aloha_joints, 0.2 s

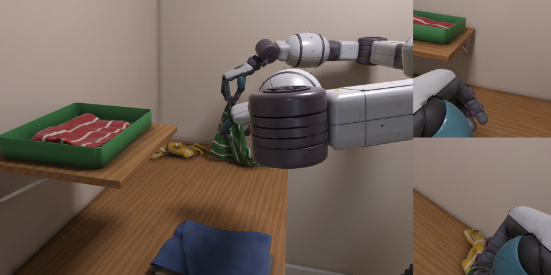R joints 92 81 -78 104 71 -49 25, 695 -517 311, 8 1 -100, 100 6 8, 0, tips 21 47 154, 31 63 155, 6 60 154. L joints 100 32 -96 129 29 -82 141, 601 -98 312, 25 -56 -79, -91 -41 0, 40, tips 21 -28 153, 30 -88 154, 6 -88 155. Torso joints 526. Base. Camera 468 974 669, 20 -92 -33, -97 -23 4
[1.747, 0.557, -1.675, 2.259, 0.509, -1.437, 2.465, 0.34, 0.021, -0.028, 0.153, 0.030, -0.088, 0.154, 0.006, -0.088, 0.155, 1.601, 1.422, -1.364, 1.810, 1.245, -0.862, 0.432, 0.00, 0.021, 0.047, 0.154, 0.031, 0.063, 0.155, 0.006, 0.060, 0.154, 0.526, 0.000, 0.000, 0.000]

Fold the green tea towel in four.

[1.747, 0.557, -1.675, 2.259, 0.510, -1.437, 2.465, 0.33, 0.021, -0.028, 0.153, 0.030, -0.088, 0.154, 0.006, -0.088, 0.155, 1.641, 1.404, -1.337, 1.861, 1.180, -0.967, 0.569, 0.00, 0.023, 0.063, 0.148, 0.029, 0.050, 0.150, 0.007, 0.056, 0.152, 0.525, 0.000, 0.000, 0.000]
